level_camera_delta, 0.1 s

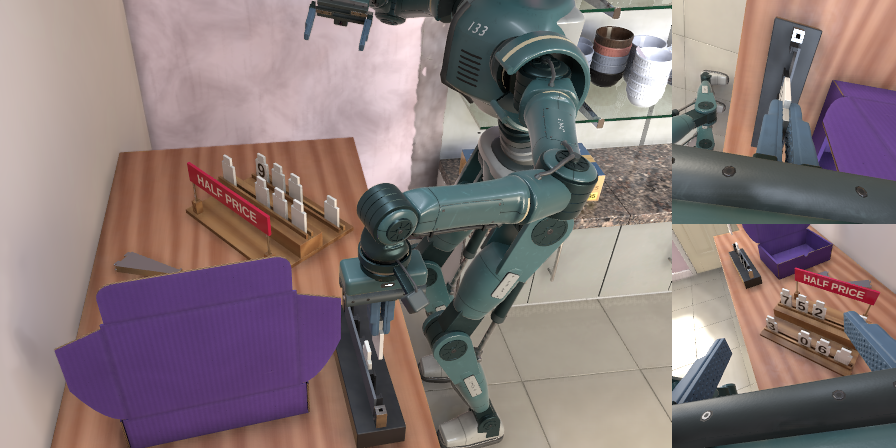R -4 598 1423, -20 43 -88, -98 -14 15, 110. L 61 723 691, -1 100 5, -98 0 -20, 5. Base. Camera 925, 0 61 79, 100 0 0

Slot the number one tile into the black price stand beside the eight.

R500500500500500500500 L501537481499501500495 B500500500
